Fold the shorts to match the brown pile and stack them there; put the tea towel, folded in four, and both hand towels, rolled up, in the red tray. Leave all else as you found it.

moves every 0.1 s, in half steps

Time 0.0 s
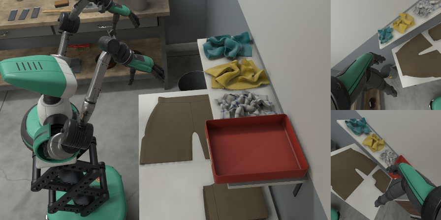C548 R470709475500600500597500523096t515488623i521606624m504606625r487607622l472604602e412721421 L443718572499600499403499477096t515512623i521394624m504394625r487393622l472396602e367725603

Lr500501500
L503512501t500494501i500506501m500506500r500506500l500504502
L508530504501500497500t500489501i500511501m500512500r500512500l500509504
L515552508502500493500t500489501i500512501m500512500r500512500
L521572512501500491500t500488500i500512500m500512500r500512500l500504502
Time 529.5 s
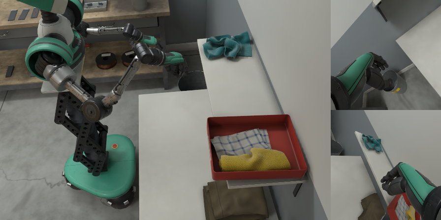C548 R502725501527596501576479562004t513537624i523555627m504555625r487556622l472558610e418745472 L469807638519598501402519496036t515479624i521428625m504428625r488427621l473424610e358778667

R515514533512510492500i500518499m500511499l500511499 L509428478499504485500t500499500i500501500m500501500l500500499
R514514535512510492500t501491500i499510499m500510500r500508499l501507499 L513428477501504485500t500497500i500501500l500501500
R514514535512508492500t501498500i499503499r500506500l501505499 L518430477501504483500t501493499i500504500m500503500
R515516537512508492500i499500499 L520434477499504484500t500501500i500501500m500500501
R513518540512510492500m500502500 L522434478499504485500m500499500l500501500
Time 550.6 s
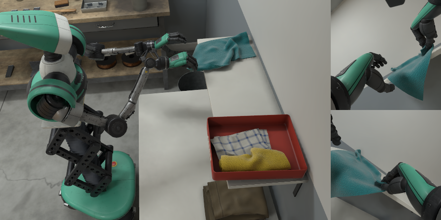C548 R522758549571569509569428509000t515538625i521549625m504548626r487547621l473549609e428785481 L507762590591541493459591503070t515496624i521411625m504411625r488410622l473408608e384794632

R499500509 L499500511 B500495500
R498498507 B500496500
R500498506 L499500504
L499500504
hold
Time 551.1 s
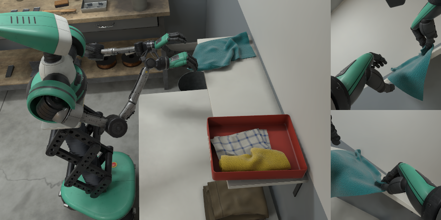C548 R522758549571569510569428509000t515538625i521549625m504548626r487547621l473549609e428785481 L507762590591541493459591503070t515496624i521411625m504411625r488410622l473408608e383794631

hold
hold
hold
hold
hold
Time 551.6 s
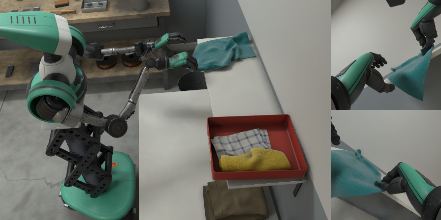C548 R522758549571569510569428509000t515538625i521549625m504548626r487547621l473549609e428785481 L507762590591541493459591503070t515496624i521411625m504411625r488410622l473408608e383793631

hold
hold
L496508495501496496500
L490520491501492491500
L487532486499488485500
L486538484501486483500
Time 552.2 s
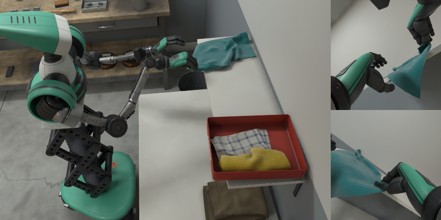C548 R522758549571569509569428510000t515538625i521549625m504548626r487547621l473549609e428785481 L506765588594535498465594501070t515496624i521411625m504411625r488410622l473408608e379802621

L489536485501486485500e467562376
L494526487500488487500e474540393
L495514491500490487500e482528390
L495518491501492489500e482520379
L499530485502490493500e490506465
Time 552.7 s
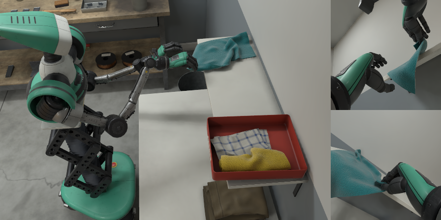C548 R522758549571569509569428509000t515538625i521549625m504548626r487547621l473549609e428785481 L504772585597522508478597498070t515496624i521411625m504411625r488410622l473408608e373813590

L502534480502486489500e507490563
L498526482504484482500e518486578
L499530479504484480500
L502532474504482482500
L504532467504482482500
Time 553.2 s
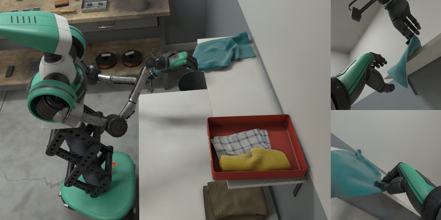C548 R522758549571569509569428510000t515538625i521549625m504548626r487547621l473549609e428785481 L504781580597506524494600499070t515496624i521411625m504411625r488410622l473408608e377811600

L506528466504482482500e537494485
L507526470504482482500e545490489
L509524476507480483500e550488485
L511522477508480485500e552484480
L518518479508480485500e556482473
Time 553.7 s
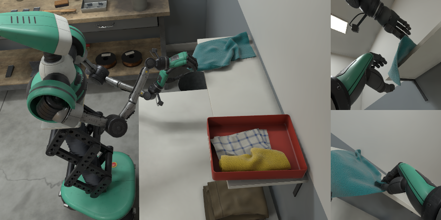C548 R522757549571569509569428510000t515538625i521549625m504548626r487547621l473549609e428785481 L506787574591489541510599505070t515496624i521411625m504411625r488410622l473408608e389808596

L527516480508482485500e562478458
L530514483506484487500
L527508487505486490500
L518506492503490495500
hold
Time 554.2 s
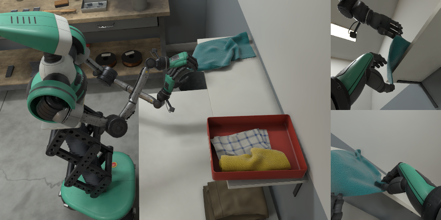C548 R522758549571569509569428509000t515538625i521549625m504548626r487547621l473549609e428785481 L513789571583477551519597512070t515496624i521411625m504411625r488410622l473408608e403802585

L500500500500500500500
hold
hold
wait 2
L501500502497502499500
L500502506492506496500
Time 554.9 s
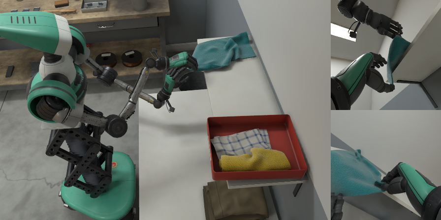C548 R522758549571569510569428509000t515538625i521549625m504548626r487547621l473549609e428785481 L512789571583477550520597511070t515496624i521411625m504411625r488410622l473408608e403802585

L501502508487510494500
L501502510487512494500
L503502509487514492500
L504502511485514492500
L504502513485514492500
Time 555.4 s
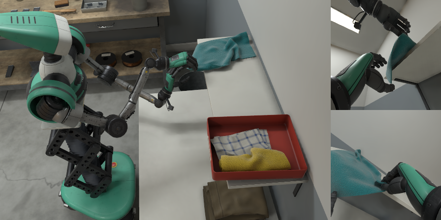C548 R522758549571569510569428509000t515538625i521549625m504548626r487547621l473549609e428785481 L513790574587478543526596497070t515496624i521411625m504411625r488410622l473408608e404801586

L504500513485514492500
L506500513485514492500
L509498514484512495500
L512498517484512495500
L514496516485514494500
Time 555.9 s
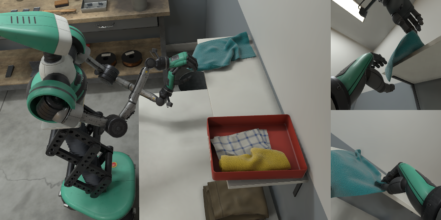C548 R522758549571569510569428509000t515538625i521549625m504548626r487547621l473549609e428785481 L516790577591478535531593479070t515496624i521411625m504411625r488410622l473408608e406800587

L513496514485514494500
L510494511485512494500
L508488506490508497500
L507482502497504497500
L504476501501500497500
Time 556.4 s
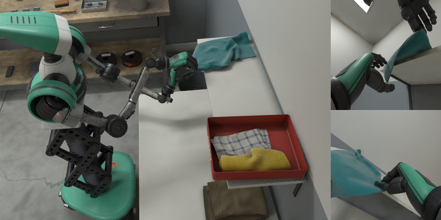C548 R522758549571569510569428509000t515538625i521549625m504548626r487547621l473549609e428785481 L519788580593477529532589467070t515496624i521411625m504411625r488410622l473408608e408799588

L501474502
L499474503
L497478503e500498519
L497482503
L498486501
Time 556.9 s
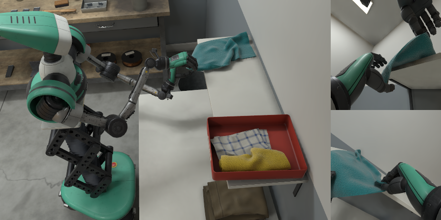C548 R522757549571569510569428509000t515538625i521549625m504548626r487547621l473549609e428785481 L518781580593476529533589468070t515496624i521411625m504411625r488410622l473408608e408798591

L498494501
hold
hold
hold
hold
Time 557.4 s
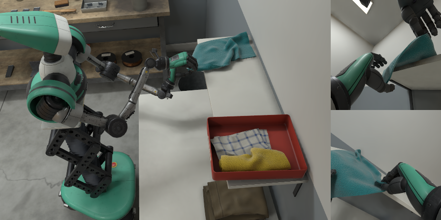C548 R522758549571569510569428509000t515538625i521549625m504548626r487547621l473549609e428785481 L518781580593476529533589468070t515496624i521411625m504411625r488410622l473408608e407798592

hold
L500496500
hold
hold
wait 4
L499502498t500494500i500506500m500505500r500505500l500505501
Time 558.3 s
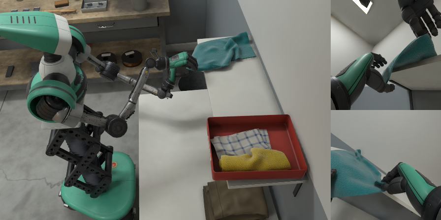C548 R522758549571569510569428509000t515538625i521549625m504548626r487547621l473549609e428785481 L518780580593476529533589468070t515496624i521411625m504411625r488410622l473409608e407798592

L501504497
L501504497i500506500m500505500r500505500l500505500
L501502497500498500500t500495500i500505500m500505500r500505500l500504500
L501502497499498503500t500495500i500505500m500505500r500505500l500504500
L503502497499498503500i500505500m500505500r500505500l500505500
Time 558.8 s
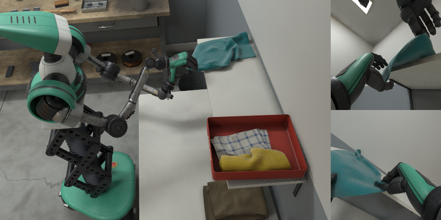C548 R522758549571569510569428509000t515538625i521549625m504548626r487547621l473549609e428785481 L519781580593477530532589468052t515487624i521421625m504419625r488419622l473417609e408798591

L503504497499498503500t500496500i500505500m500505500r500505500l500504500
L502502499499496503500t500496500i500505500m500505500r500505500l500504500
L502502499t500496500i500504500m500505500r500505500l500504500
L501502497499498503500t500496500i500504500m500505500r500505500l500504500
L501502497t500496500i500504500m500505500r500505500l500504500
